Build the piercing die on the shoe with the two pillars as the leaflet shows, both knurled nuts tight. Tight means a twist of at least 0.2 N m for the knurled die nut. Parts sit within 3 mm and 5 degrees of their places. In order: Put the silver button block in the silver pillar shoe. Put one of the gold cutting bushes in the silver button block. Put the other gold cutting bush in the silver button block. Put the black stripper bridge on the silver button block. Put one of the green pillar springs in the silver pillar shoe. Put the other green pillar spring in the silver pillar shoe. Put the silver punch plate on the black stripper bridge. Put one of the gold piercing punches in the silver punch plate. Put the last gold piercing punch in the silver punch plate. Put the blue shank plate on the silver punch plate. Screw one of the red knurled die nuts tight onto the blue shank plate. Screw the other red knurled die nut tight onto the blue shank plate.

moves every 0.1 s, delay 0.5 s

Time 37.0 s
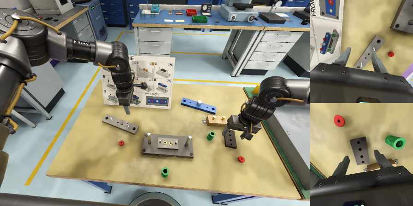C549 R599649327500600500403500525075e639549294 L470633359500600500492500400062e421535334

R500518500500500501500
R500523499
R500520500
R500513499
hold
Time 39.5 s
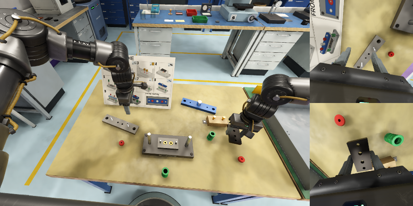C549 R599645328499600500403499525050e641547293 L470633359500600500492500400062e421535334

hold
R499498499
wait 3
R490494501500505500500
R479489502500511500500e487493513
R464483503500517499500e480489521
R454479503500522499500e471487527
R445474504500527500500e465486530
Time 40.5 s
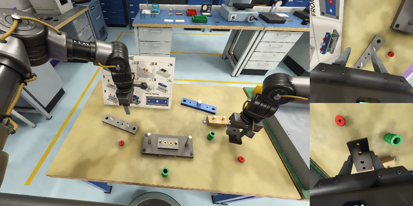C549 R599645327499600500403499525050e640547293 L470633359500600500492500400062e421535334

R441473504500529500500e461485531
R440472504500530500500e453476531
R440473504500530500500e448473529
R440473503500531500500e448476525
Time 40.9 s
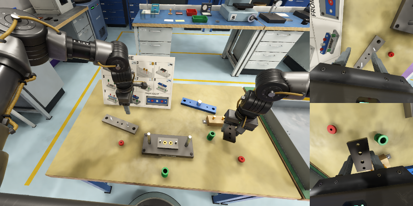C549 R587639329500600500411500545050e633543300 L470632359500600500492500400062e421534334

R439475500500531500500e450479521
R440482490500532501500e446478517
R441489479500533501500e446484515
R444496471500533500500e448494514
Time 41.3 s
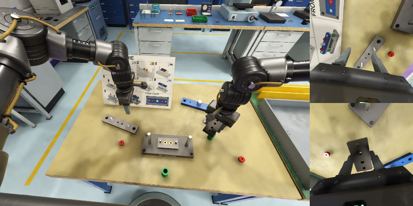C549 R564629330500600500435500576050e616535312 L470632359500600500492500400062e421535334

R447502469500531500500e449504513
R461516475500523500500e458514511
R476529484500515501500e471525509
R490532493e487527507
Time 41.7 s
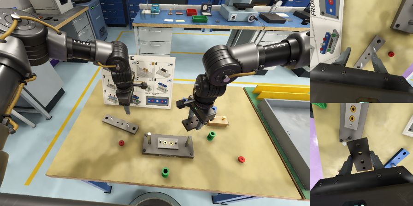C549 R540623327500600501473500596050e595528320 L470633359500600500492500400062e422535334

R498526498e493522504
R501513500500500500500e498511502
R501504499e498504500
Re500499500
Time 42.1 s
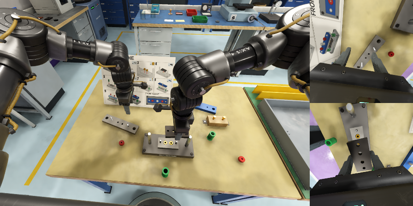C549 R524628318501600501506499600050e579533325 L470632359500600500492500400062e422535334

hold
hold
hold
hold
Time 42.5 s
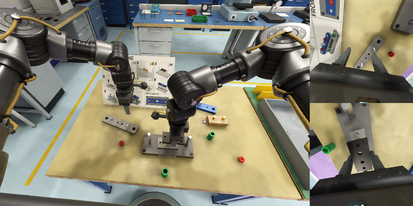C549 R523636317500600500508500600050e576539326 L470633359500600500492500400062e421535334

hold
hold
R493503500
R487507501
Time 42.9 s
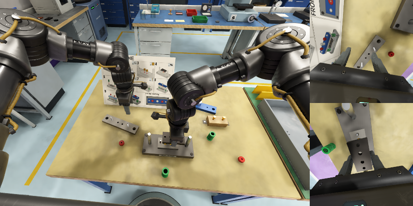C549 R523636317500600500508500600050e576539326 L470633359500600500492500400062e421535334

R486511501
R490511500
R495512500
R499510499
R501506500
